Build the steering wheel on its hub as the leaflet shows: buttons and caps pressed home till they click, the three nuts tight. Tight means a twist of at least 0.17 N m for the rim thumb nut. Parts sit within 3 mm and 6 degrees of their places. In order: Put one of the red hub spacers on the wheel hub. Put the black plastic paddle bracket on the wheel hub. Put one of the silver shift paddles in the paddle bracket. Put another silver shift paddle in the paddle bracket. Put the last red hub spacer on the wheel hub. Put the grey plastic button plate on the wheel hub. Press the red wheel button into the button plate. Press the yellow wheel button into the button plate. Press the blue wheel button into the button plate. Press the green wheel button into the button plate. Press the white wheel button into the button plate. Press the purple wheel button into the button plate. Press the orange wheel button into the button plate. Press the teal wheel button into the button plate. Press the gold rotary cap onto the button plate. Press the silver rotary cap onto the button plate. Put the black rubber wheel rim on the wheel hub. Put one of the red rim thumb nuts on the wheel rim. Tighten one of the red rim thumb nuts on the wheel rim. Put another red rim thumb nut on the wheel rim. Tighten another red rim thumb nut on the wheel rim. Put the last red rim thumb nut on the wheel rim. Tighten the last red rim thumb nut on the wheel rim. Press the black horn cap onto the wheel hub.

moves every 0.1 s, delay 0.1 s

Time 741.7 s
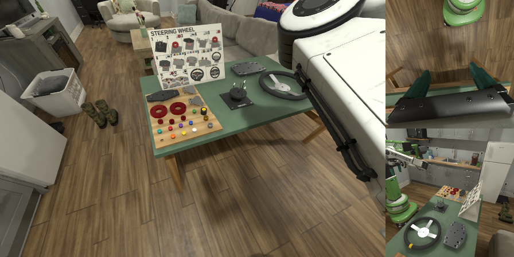C551 R606541265500600500408500461094e552517316

hold
R498499505502500500500e493495499
R496499513504500500500e480487497
R493499525507500499500e463477492
R490498538511500498500e449469485
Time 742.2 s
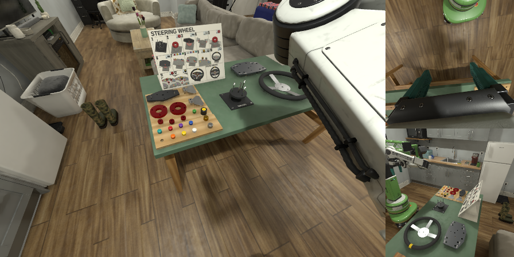C551 R605540269500600504408502462094e548515316

R486497549515500498500e440462477
R483496556517500497500e437462469
R482496560518500497500e446478472
R482495562519500497500e455488474
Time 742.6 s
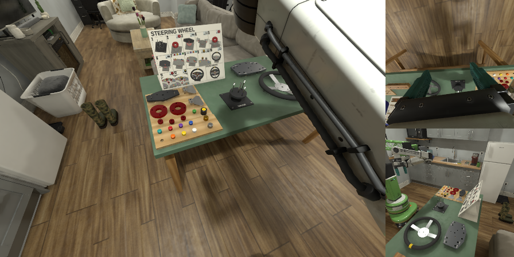C551 R599539290504597525408513463094e525500307

R483495562519500498500e461490475
R482494561519500498500e467498479
R482494561519500497500e470510484
R483495561519500497500e474514487
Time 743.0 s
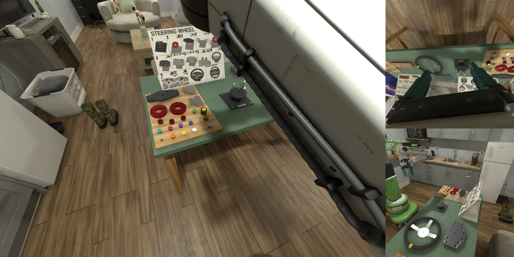C551 R592538312506588547408523467094e508497297

R483494561520500497500
R483494560520500497500e479525492
R482493560519500497500e481527493
R483493560519500497500e483525493
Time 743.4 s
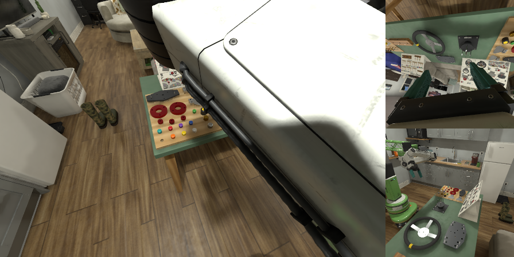C551 R583535341509570571410536477094e498504292

R485494555518500497500e487522494
R487495548516500497500e491519496
R490496537512500498500
R493496525509500498500
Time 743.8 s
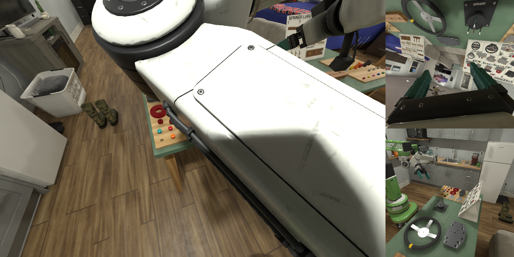C551 R577533363511551585411543486094e492513290

R498498513
R500499505
hold
hold
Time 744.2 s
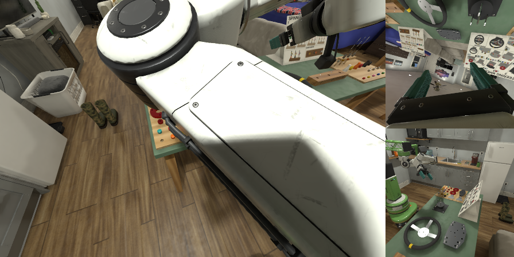C551 R575532368512546588411545488094e491517289

hold
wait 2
Re502522505
Re506544510
R500500501501500500500e510554511
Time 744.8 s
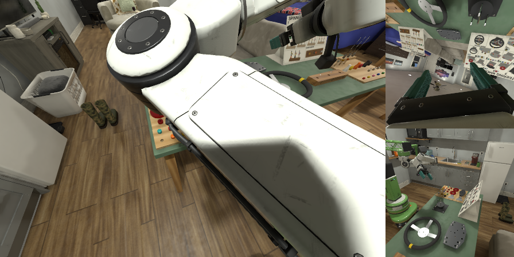C551 R575532368512546588411545488094e491520290

Re516552511
Re519549510
Re521547509
Re525544508
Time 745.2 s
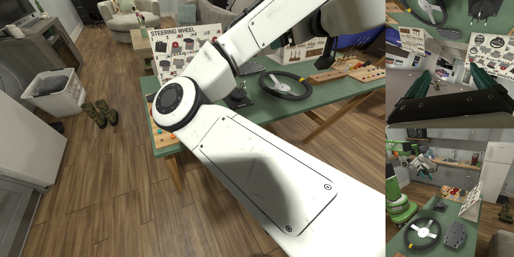C551 R575532368512545588411545489094e497542294

Re528542507
Re530539506
Re532536505
Re534534504
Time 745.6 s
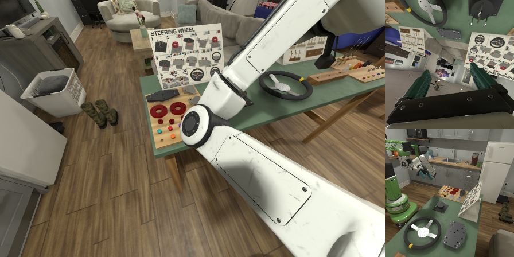C551 R575532368512545588411545489094e508559297

Re535531503
Re535527502
Re536524501
Re537523500
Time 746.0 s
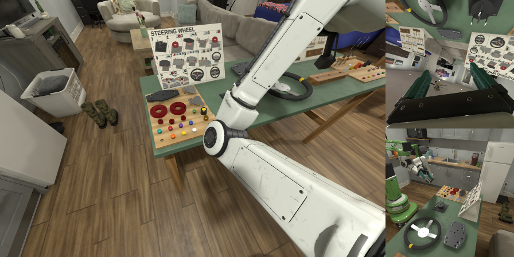C551 R575532368512545588411545489094e522573299

Re537520500
Re537517499
Re536514499
Re536512498
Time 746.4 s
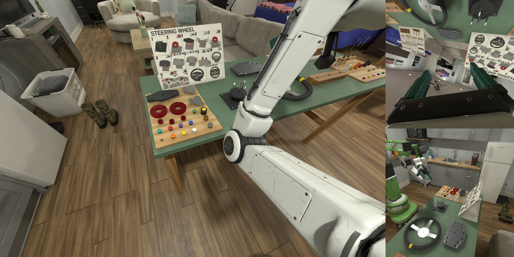C551 R575532368512545588411545489094e537581299

Re535510498
hold
Re509502499
hold
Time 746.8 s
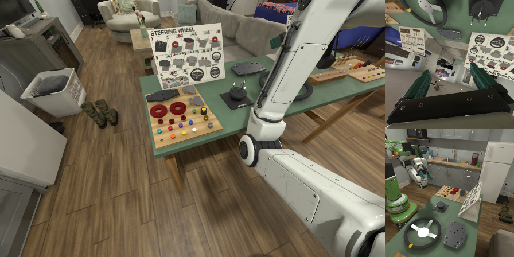C551 R576532368512545588411545489094e550585298

hold
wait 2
R498499501500499500500
R493497503500497500500
R486495506500494499500e501496503
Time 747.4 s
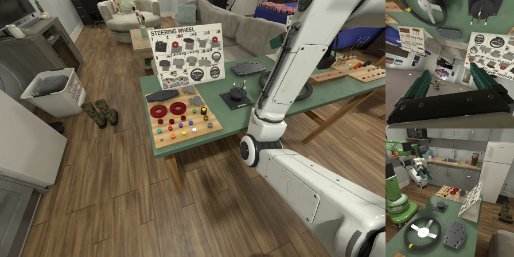C551 R575532368512545589411545489094e551585298

R479492508500491498500e503495504
R472490511500489498500e503493505
R464488512501486497500e502492506
R458488512500483496500e503491507
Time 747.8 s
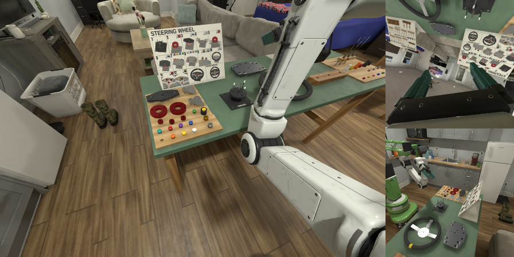C551 R567529372502545589414547478094e551583299

R452487511500480495500e504488508
R445487509500478495500e504486509
R439490506499476494500e504486509
R436492501498474493500e505484510
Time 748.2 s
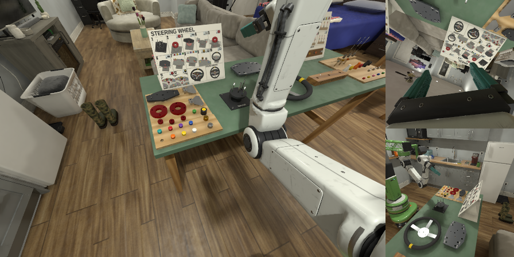C551 R547524377481546587427552456094e553578303

R434494496497473492500e506482510
R432497490496472491500e507480511
R430498484495471490500e507476512
R428497478495471488500e507469514
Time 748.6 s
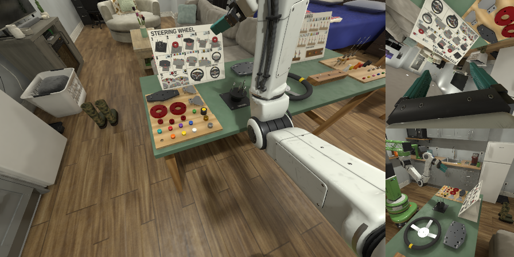C551 R519522376456553572455557431094e555571307

R428494472496471486500e506462515
R433495468497473484500e506454516
R441498466497476483500e506451514
R452504467496480483500e506451511
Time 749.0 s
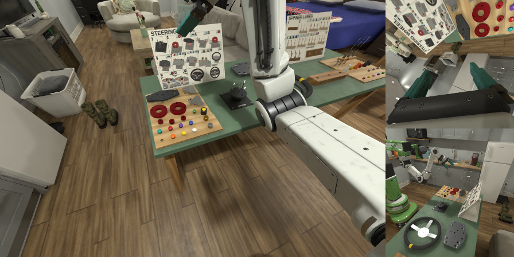C551 R493521367444566551493557418094e557556313

R464509470494484482500e505450508
R474514473493487482500e506451505
R484518476492490482500e506452503
R493520480491493483500
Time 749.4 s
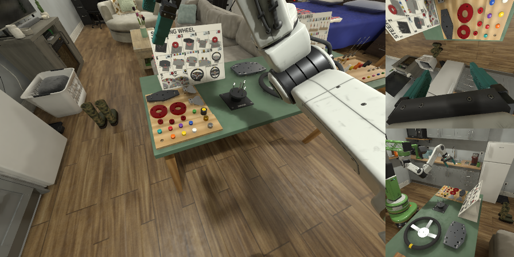C551 R473525353455584530532546417094e559535317

R501519484491496483500e504456498
R506518487491498484500e510451495
R514514491492502486500e508456494
R514514493492503488500e505465493
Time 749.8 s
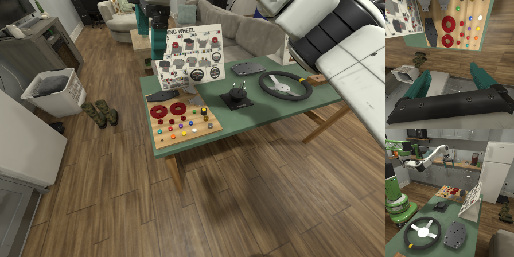C551 R472532346473595517546529416094e561517316

R516510495493504490500e504467493
R517507497493505491500e502472493
R516505498494505492500e502476493
R513503499495504494500e502480493
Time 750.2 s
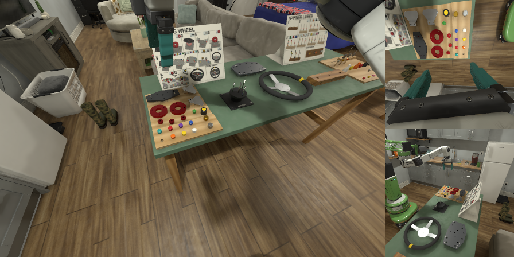C551 R478537344490599507545511411094e563503313

R511502499496504496500e502484494
R509501499497503497500e501489496
R506500500499502498500e500493498
R503500500
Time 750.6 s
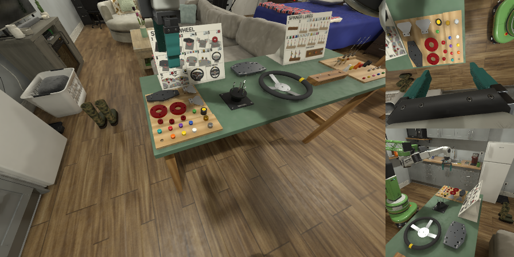C551 R484539343499600500539501408094e563496311

R501500500500501499500
hold
R500500500500500500500
hold
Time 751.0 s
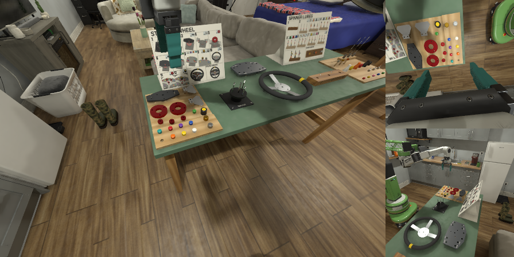C551 R485539343500600500538500408094e563495311

hold
R500499499 B503498499
B509495498
B516491497
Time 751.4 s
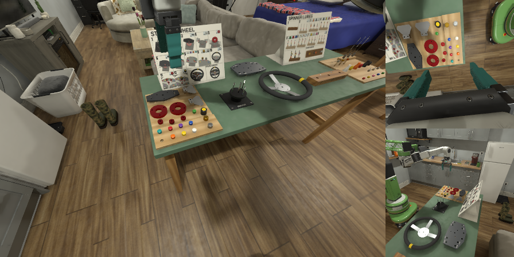C551 R485539343500600500538500408094e563496311

B521488496
B525485496
B529483495
B533481494
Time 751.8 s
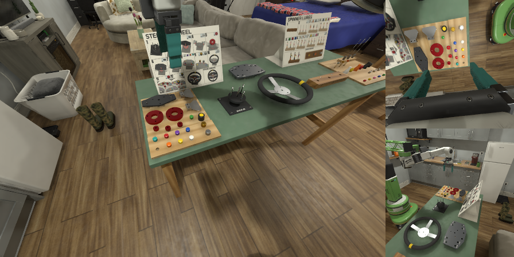C551 R485539343500600500538500408094e563496311

B534480493
B534480493
B534481494
B532482494
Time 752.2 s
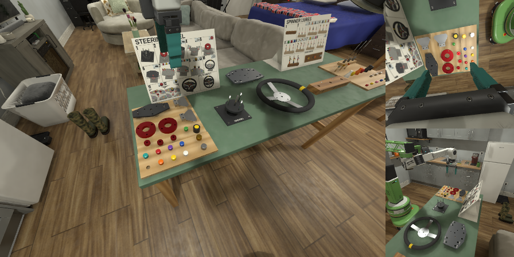C551 R485539343500600500538500408094e563496311

B528484494
B523486496
B517490497
B511494497
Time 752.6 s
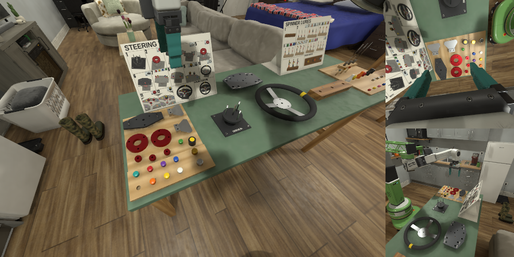C551 R485539343500600500538500408094e563495311

B506497499
hold
hold
hold
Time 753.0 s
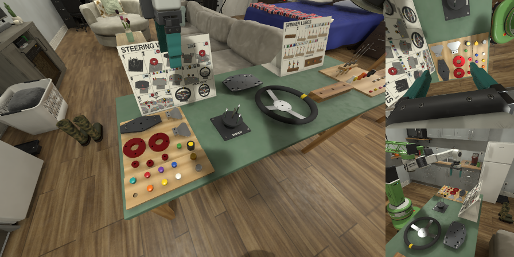C551 R485539343500600500538500408094e563496311

R500501500
R500506500e500506500
R500511500e500512500
R500511500e500512500
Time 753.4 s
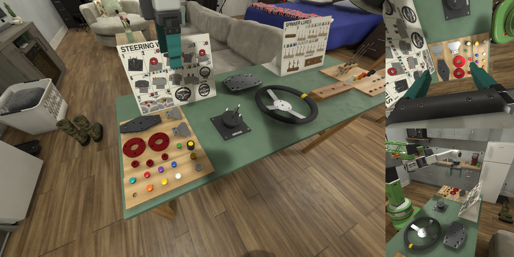C551 R485539343500600500538500408094e563495311

hold
hold
hold
hold
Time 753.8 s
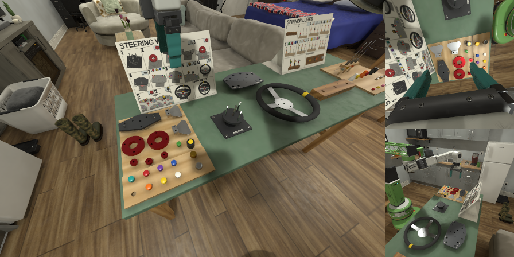C551 R485539343500600500538500408094e563496311

R498509496500498500500
R494518493500495500500
R489531488500492500500
R486541484500490500500e496519506
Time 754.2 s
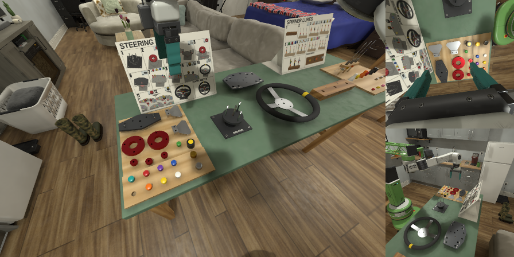C551 R483544341500600500543500410094e563498312

R484549482500488500500e494524507
R482551481500487500500e492526507
R482552480500487500500e490528507
R483552481500487500500e488528506
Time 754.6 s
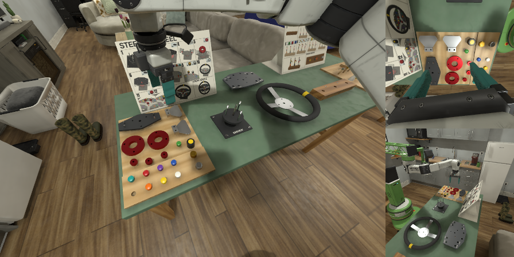C551 R476565334500600500558500418094e561507315

R482551481500487500500e487530505
R482551481500487501500e485531504
R484549482500488501500e487528502
R488545486500489500500
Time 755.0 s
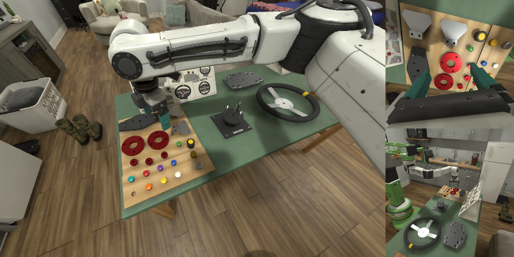C551 R469586326500600500572500431094e555519317

R492533491500492500500
R496521496500495500500
R499511499500497500500
R500505500
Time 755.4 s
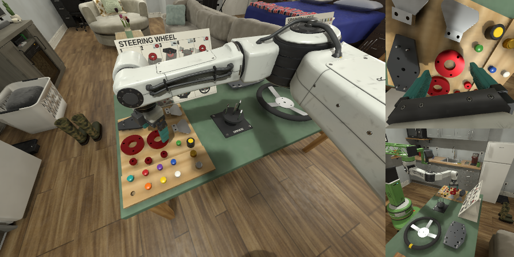C551 R466597323500600500579500438094e551527317

R501501500
hold
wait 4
R500499500
hold
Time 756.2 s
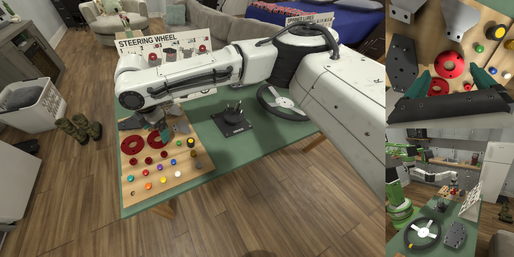C551 R466598323500600500579500439094e551528317

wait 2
R500506500
R500513500500499500500
R500517500
R500517499
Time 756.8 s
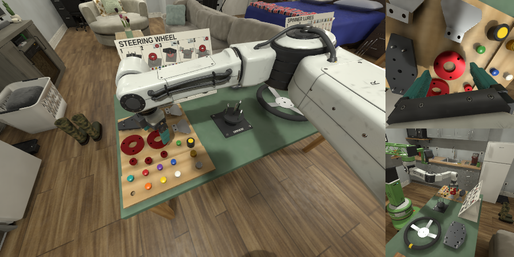C551 R466601323500600500580499440094e551530317

R500516499501500501500
R500513500501500501481
R500507500
hold
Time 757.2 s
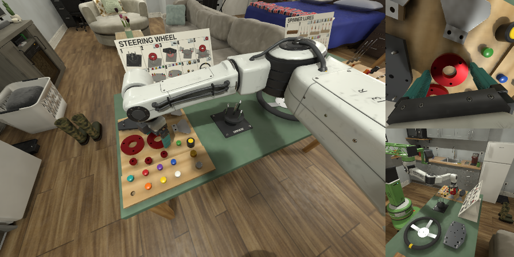C551 R466608323500600500580501440094e551534317

hold
hold
hold
R501498500
R501491500
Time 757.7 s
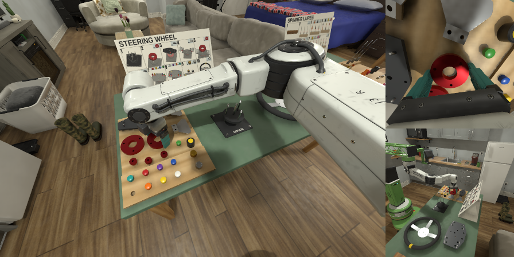C551 R466608323500600500580500440085e550534317

R501481500500502500500e500486501
R504471501500515500500e504481501
R510465503500531500500
R524467508500542500500e525479500
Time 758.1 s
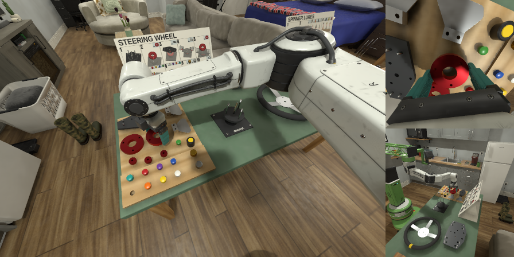C551 R467601323500600500575500433085e552529317

R536474512499547500500e534483499
R542475514499549500500e540484497
R543476514500550500500e539484495
R544477514500550499500e538483493
